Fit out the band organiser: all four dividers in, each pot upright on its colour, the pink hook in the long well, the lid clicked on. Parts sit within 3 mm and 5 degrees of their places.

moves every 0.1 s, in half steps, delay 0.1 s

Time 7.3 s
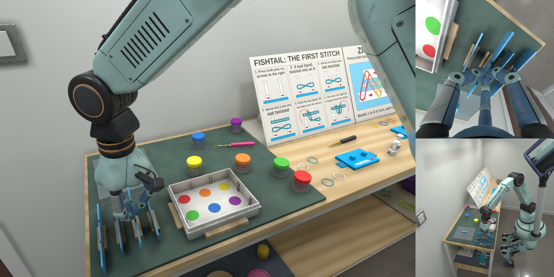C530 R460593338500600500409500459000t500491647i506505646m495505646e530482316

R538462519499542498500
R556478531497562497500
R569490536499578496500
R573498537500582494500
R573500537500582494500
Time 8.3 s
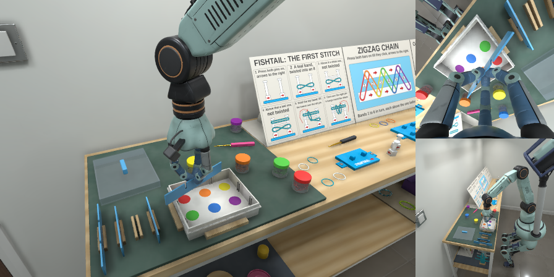C530 R493586355505600498436504577000t500491647i506505646m495505646e550473316

R536512519502542496500
R521516511500524497500
R508518503
R501512502502502499500i485489490m513490490
R500504500
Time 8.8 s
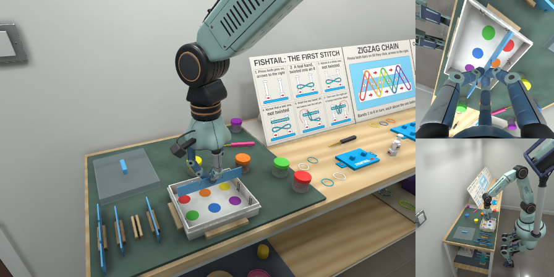C530 R500589358506600497459505591000t500491647i506505646m495505646e552473317

hold
hold
R497504500500498500500
R496508501
R496512501500498500500
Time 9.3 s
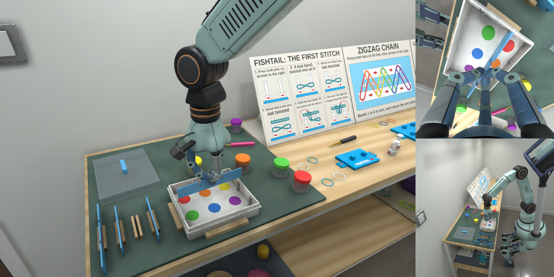C530 R500590358506600498459505591000t500491647i506505646m494505646e551473317

R498514501
R497512500
R496508498
R499508498498500501500
R500510500498500504500
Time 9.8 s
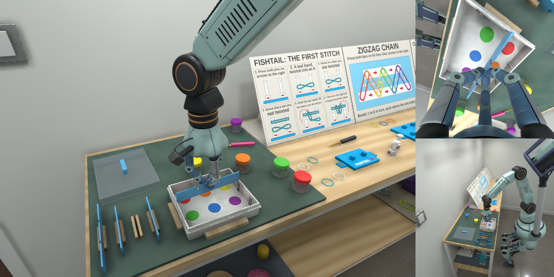C530 R499593358506600497458505591000t500491647i506505646m494505646e549474319

R501510502498500507500i485490489m515490489
R504506502497500508500
hold
hold
hold
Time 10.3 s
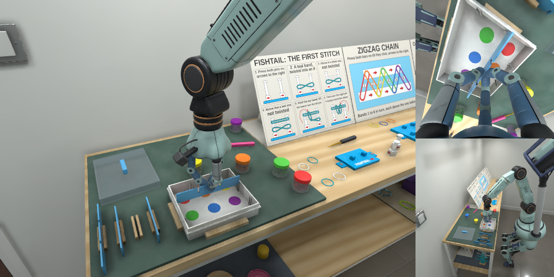C530 R500595359501600495458505591000t500491647i506505646m494505646e550474319

R500508500
R500516500498500501500
R500520500
R500520500
R500518500
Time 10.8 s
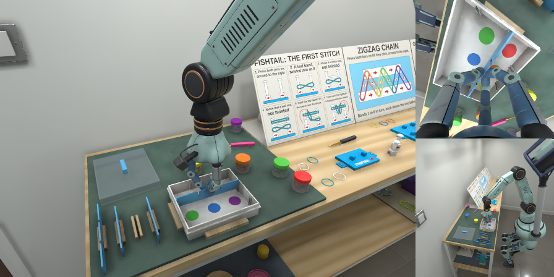C530 R500598359501600495458505591000t500491647i506505646m494505646e549475321

R500512500
R500506500
hold
hold
Rt500508496i492495495m508495495
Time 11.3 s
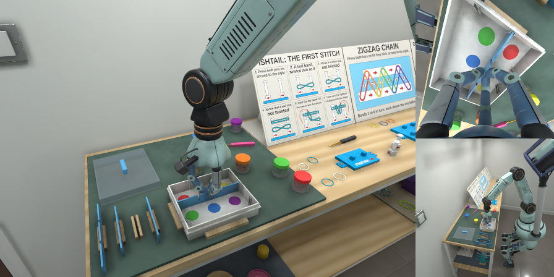C530 R500600358501600495458505591000t500491647i506505646m494505646e547476322

R500500500t500499500i499500500m501500500
Rt500498500i502501500m498501500
R500500500t500496500i503502500m496502500
Rt500496499i503502499
Rm497501500
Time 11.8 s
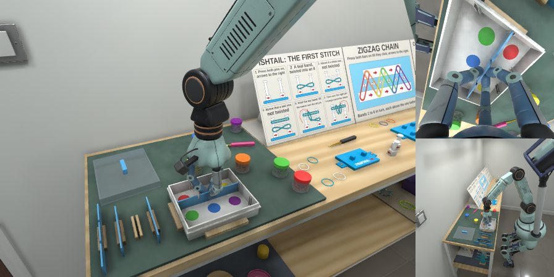C530 R500600358501600495458505591007t500488647i508507646m492507646e547476322

Ri502500500m498500500
R500498500i502500501m498500500
R500486500i502499501
R500472500m499500500
R493458495500494500500
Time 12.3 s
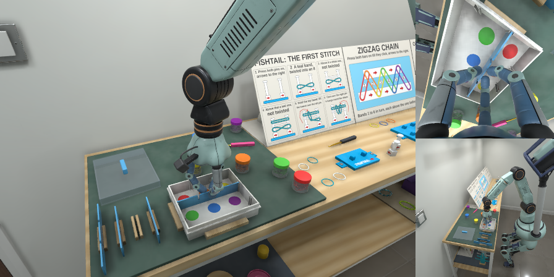C530 R500598359501600495458505591012t500485646i511507646m489508647e548476321

R481450490500484500500t500501500i501500500
R455460479501464502500
R427480463501442502500
R408492453503426503500
R398498448501420504500
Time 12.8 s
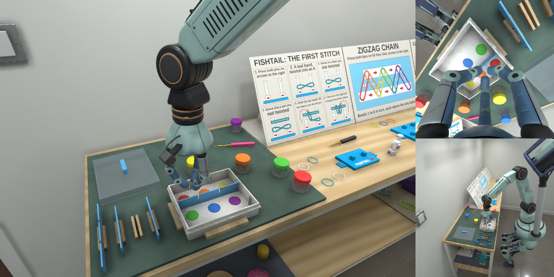C530 R487589352501600496430504571012t500486646i512507647m488507647e548474317

R394500446501416504500
R396500448501416504500
R398500448503418503500
R404500451503424503500
R418500458501434502500
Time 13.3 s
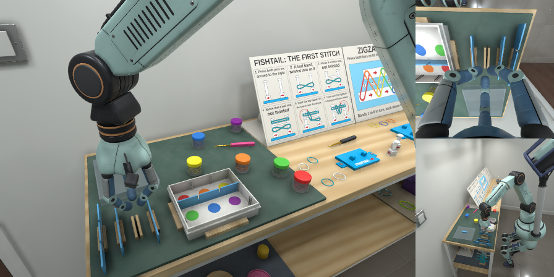C530 R459589338501600499400501500012t500486646i512507647m488507647e533481316

R433502466501444502500
R449512475500458503500
R467524484500474503500
R485528492501488502500
R496524498
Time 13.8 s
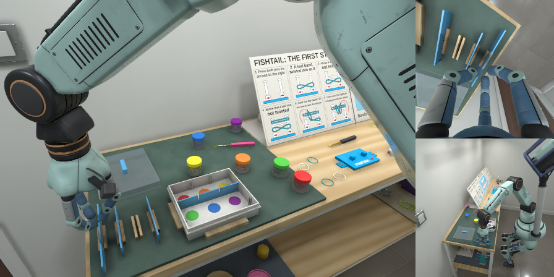C530 R444593330500600500408500460012t500486646i512507647m488507647e520488314

R500514500500500500500
hold
R500500500
hold
Rt500496500i503502500m496501500
R500512500498498501500m496502500
R502524499i503502500
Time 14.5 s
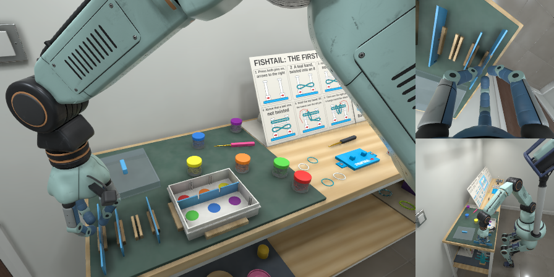C530 R444595330500600500409500460015t500484646i513508646m487508646e519489314

R503528500500498500500
R501526502t500499500
R500518500
hold
hold
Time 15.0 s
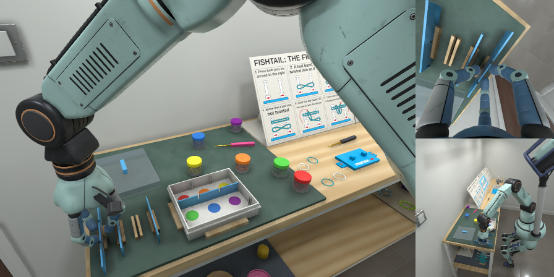C530 R445601330500600500409500458020t500482646i516509647m484509647e517491315

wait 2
Rt500505500i496497500m504497500
hold
Rt500505500i496497500m504497500
Rt500505500i495498500m505497500
Rt500505500i495498500m505498500
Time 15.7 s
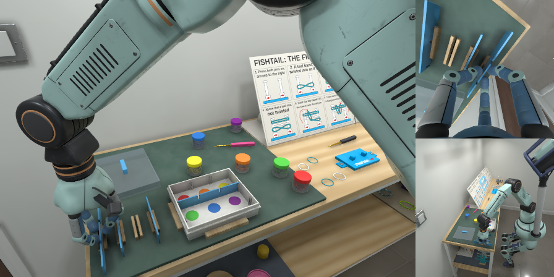C530 R445601330500600500409500458012t500487646i512507647m488507647e517491315

Rt500505500i495497500m505497500
Rt500499500i500499500m505497500
Rt500502499i498498499m503498499
Rt500508496i492494495m508495495
Rt500514493i486491491m512492491
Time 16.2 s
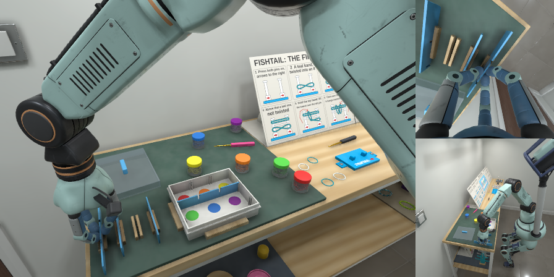C530 R445601330500600500409500458005t500488647i509505647m493505648e517491315

Rt500515492i484490489m514490489
hold
Rm513490490
hold
Ri486490490
R500494500
R500478500
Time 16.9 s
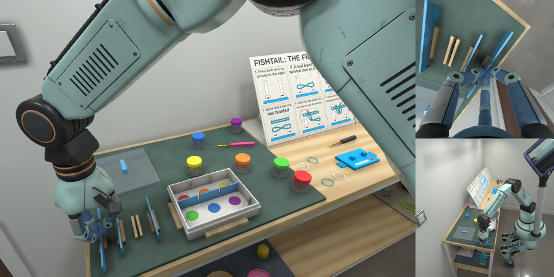C530 R445601330500600500409500458000t500491647i506505646m495505646e517491315

R500462500
R503448500
R514444504499510498500m512489491
R539452511499530498500
R567468518499550498500
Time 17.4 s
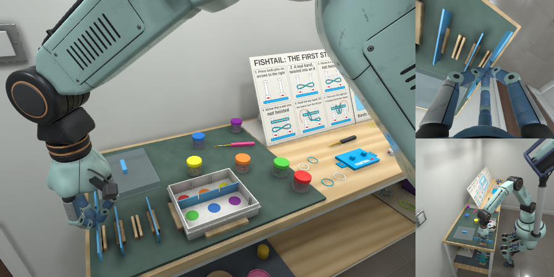C530 R446590330500600500408500461000t500491647i506505646m495505646e522487314

R593484524500568497500i487489491
R610496528500580494500
R616500529500584494500
R616500529500586494500
R616498529500586494500
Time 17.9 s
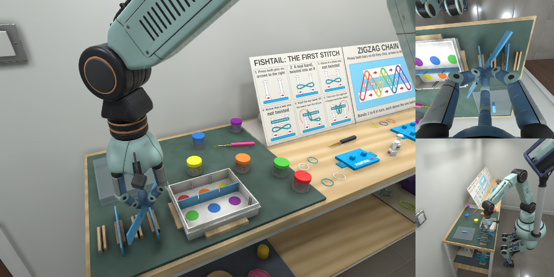C530 R471586337502600499403502525000t500491647i506504646m494504646e540476314

R610498528500582494500
R598500526502574493500m511488490
R584502522502562493500
R566508517502548496500
R545512511503534497500
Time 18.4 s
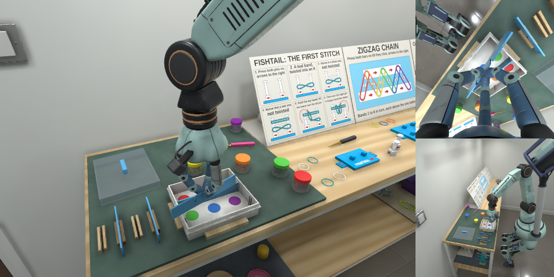C530 R499586344505600498444505583000t500491647i506504646m494504646e556470310

R522518507502518496500
R507518502i485491490m515491490
R501510502
hold
hold
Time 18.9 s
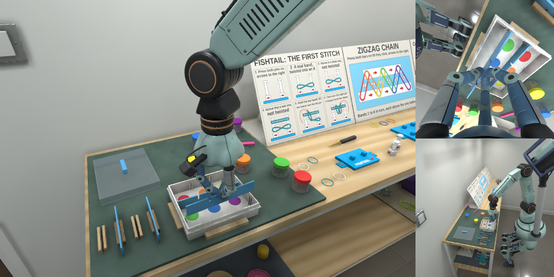C530 R506589346507600498459505591000t500491647i506505646m495505646e557469311

hold
R494504500
R494508500
R496510501500502500500
R497512500
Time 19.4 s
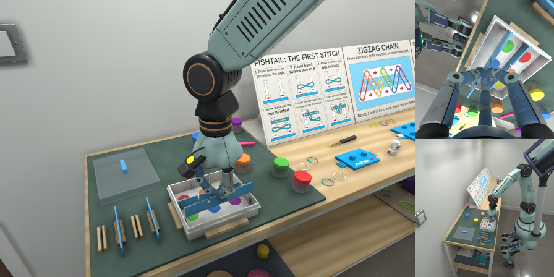C530 R505590346507600498459505591000t500491647i506505646m495505646e556470311

R497514500
R497512497
R499510498500500503500
R500510500498500504500
R503508500498500507500
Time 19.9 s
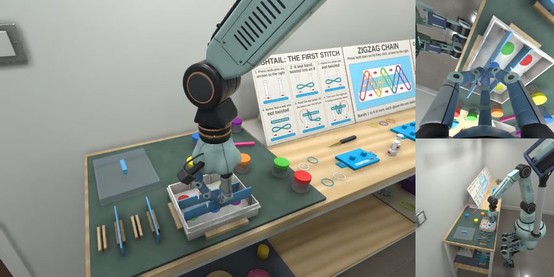C530 R505594346505600497459505591000t500491647i506505646m494505646e555471313

R504506502498500510500
R501502502498500507500
hold
hold
hold
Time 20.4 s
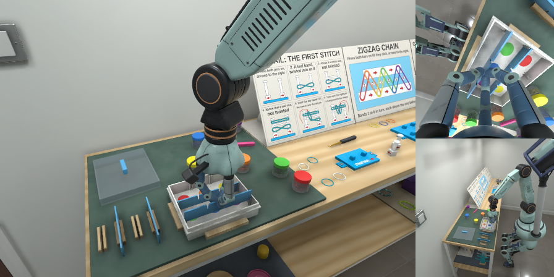C530 R505595346500600496459504591000t500491647i506505646m494505646e556470313

R500508500
R501516502498500501500
R501520502
R500520500
R500516500
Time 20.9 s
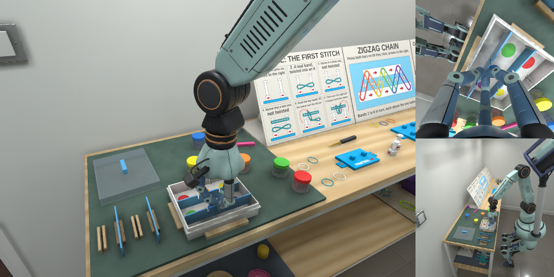C530 R505598346500600495459505591000t500491647i506505646m495505646e554471314

R500512500
hold
R500502500
Rt500513493
hold
Rt500510495i489493493m511492493
Rt500503499i496497498m504497498
R500500500t500499500i501500500m499501500
Rt500497500i503501500m497502500
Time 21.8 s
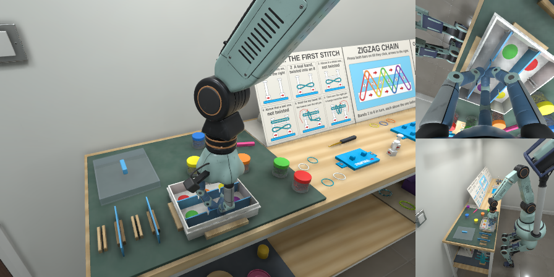C530 R505600346500600495459504591001t500490647i506505646m494505646e553472315

Rt500496499i503502499m496502499
Rm497501500
Rt500499500i502501500
Ri502501501m498500501
R500498500i502500501m498500500
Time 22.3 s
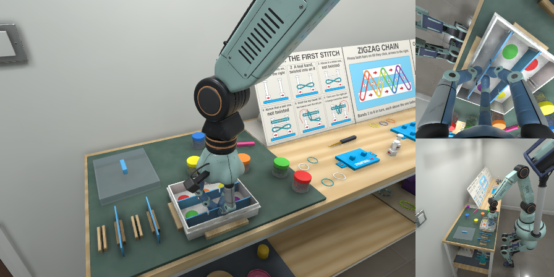C530 R505600346500600495459504591009t500486646i510507646m490507646e553472315

R500484500m498500500
R499470498500498500500
R492458499500490500500i501500500
R483452502500480500500
R463464500501458502500
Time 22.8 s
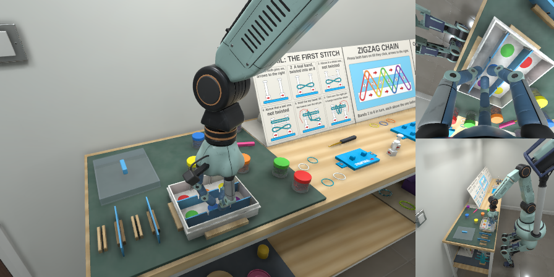C530 R504594346500600495456504590011t500486647i511507646m488507646e556470313

R445480501503436503500
R432492501503424503500
R428498502501420502500
R428500502501418502500
R429500501503418503500
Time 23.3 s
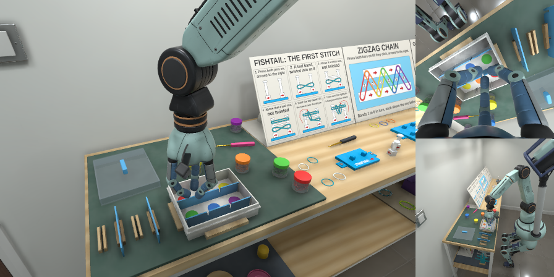C530 R489588346500600497413502550012t500486647i512507646m488507646e550472314

R432500501503420503500
R432500501503422503500
R439502503503430503500
R449504502503440500500
R464516502503458500500
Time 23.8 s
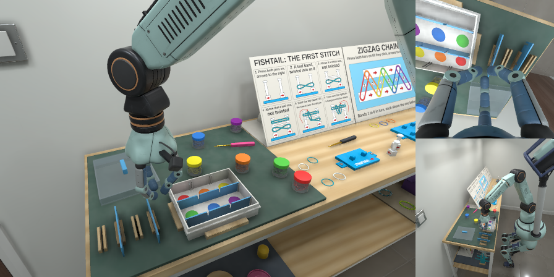C530 R471589347500600499402500478012t500486647i512507646m488507646e538478317

R479526500501476502500
R492526499
R497520500500498500500
R500512500
hold
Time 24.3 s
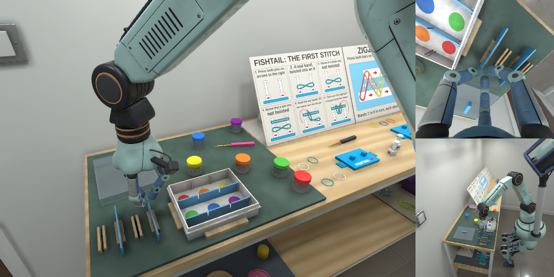C530 R465594347500600500409500457012t500486647i512507646m488507646e532482319

hold
R503508500t500496500i504502500m496502500
R504518499500502503500
R505522496
R505522496
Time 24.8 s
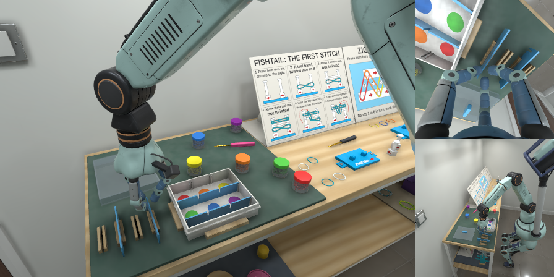C530 R465597347500600500409500458017t500483647i514508646m486508646e532483320

R502520499t500499500
R500516500
hold
R500502500
hold
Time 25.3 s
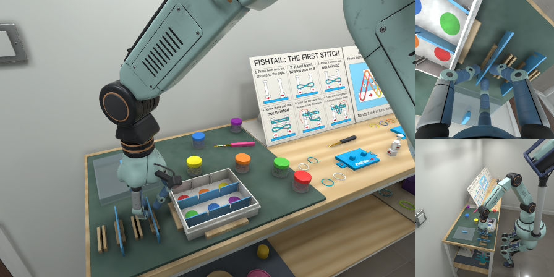C530 R466601346499600500409499458020t500482647i516509646m484509646e530484320

hold
Rt500505500i496498500m504498500
hold
Rt500505500i496498500m504498500
Rt500505500i496497500m504498500
Rt500505500i496497500m504498500
Rt500505500i495497500m504497500
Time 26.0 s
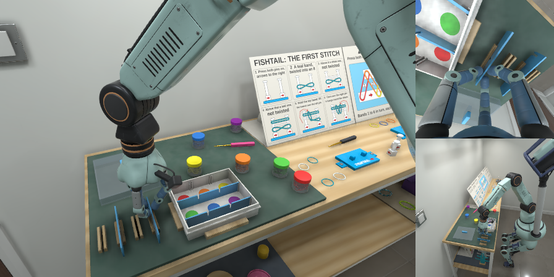C530 R466601346499600500409499458010t500488647i511507647m489507647e530484320

Rt500500499i500500499m504497500
Ri500500499m505497499
Rt500500499m506496499
Rt500508497i493495497m505496496
Rt500513495i487492493m509493493
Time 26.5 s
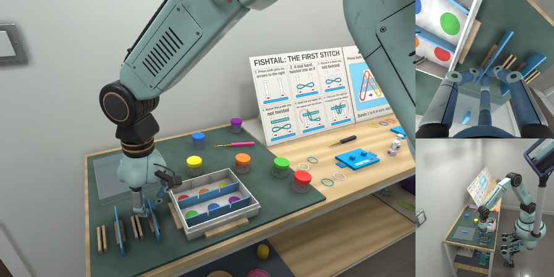C530 R466601346499600500409499458005t500488647i510506646m494505647e530484320

Rt500516492i483490490m513490490
Ri486490490m513490490
Ri487490491
Rt500513493m513489490
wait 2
R500484500
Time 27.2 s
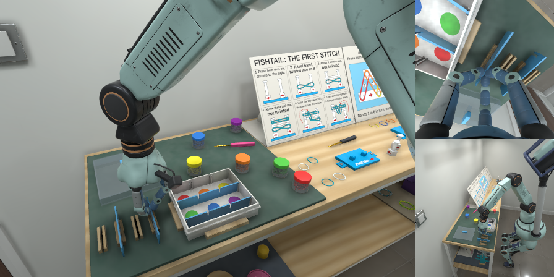C530 R466601346499600500409499458000t500491647i506505646m494504646e530484320

R500466500
R502450499500502500500i486491490m514490489
R504442499500508500500
R515450502500532500500
R527464506500556500500
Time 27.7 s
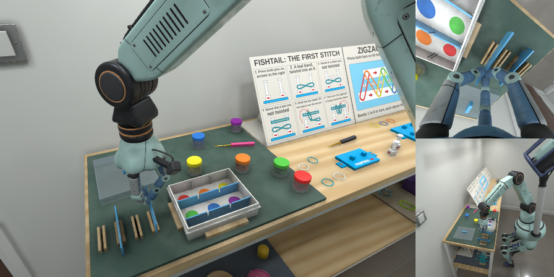C530 R466591346499600500408499461000t500491647i506505645m495504646e535480318

R536482508498574501500
R541494507497582500500
R542498508497586500500
R542500508498586501500
R543502507498588501500
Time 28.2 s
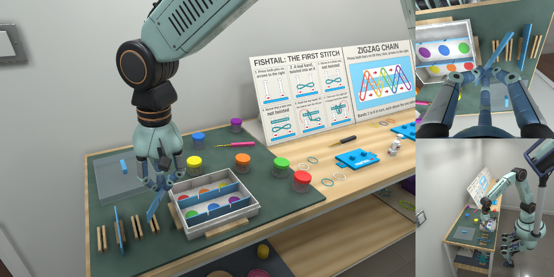C530 R476586348499600500404499528000t500491647i506505645m495504646e543476316

R543500507497588500500
R541500507497586500500
R541500507497586500500
R541500507497586500500
R543500507497586500500
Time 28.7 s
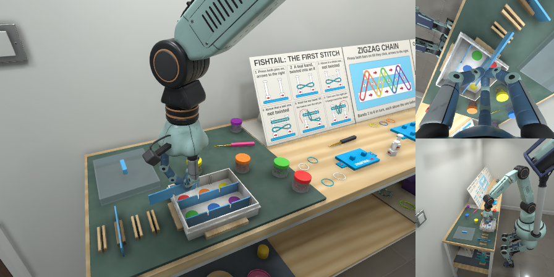C530 R488586350498600499457500590000t500491647i506505645m495504646e551472314

R543500507497586500500
R542500508497588500500
R541500507498586501500
R541502507497586500500
R542500508497586500500
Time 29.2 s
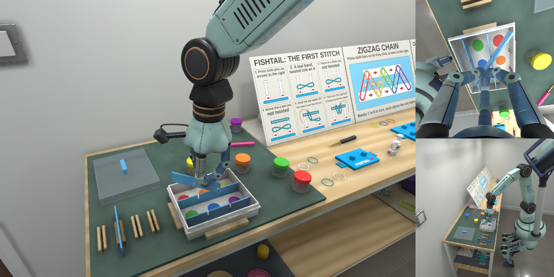C530 R499586352496600499537502593000t500491647i506505645m495504646e557470312

R541502507497584500500
R534506505497570500500
R525512504497554500500
R515518502500532500500
R507520502500512500500
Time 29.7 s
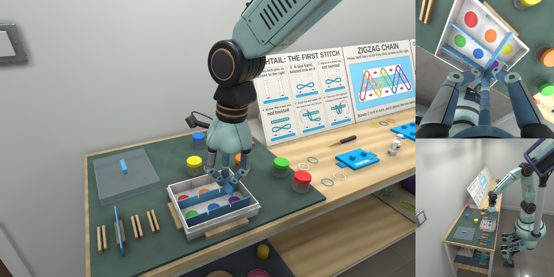C530 R509588354496600499588504547000t500491647i506505645m495504646e561468310

hold
R500504500500500500500
hold
hold
R497504500
